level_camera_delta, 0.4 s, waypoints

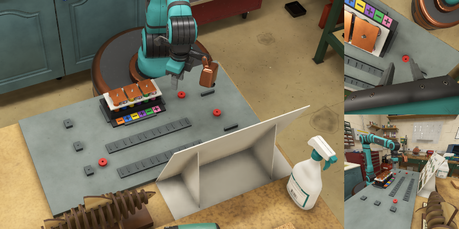R 79 1312 1238, -1 100 0, 40 0 92, 40. Base. Camera 1411, 4 77 64, 100 -5 0

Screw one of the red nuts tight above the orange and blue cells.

R519530507500484499500 B500500500
